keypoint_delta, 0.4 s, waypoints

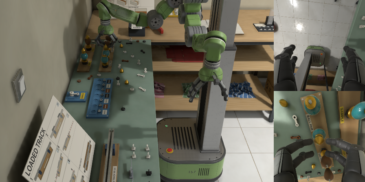R -193 918 1874, -1 100 0, -98 -1 21, 30, tips 18 -23 131, 18 23 131, -18 22 131, -18 -22 130. L 295 807 1162, 0 100 0, -100 0 -7, 126, tips 18 74 147, 18 -74 147, -18 -74 147, -18 74 147. Base. Camera 1016, 0 56 83, 100 1 0

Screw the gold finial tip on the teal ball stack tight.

R484500496489500536514500460t500501500i500501500m500500500r500500500 L500500500 B500500500
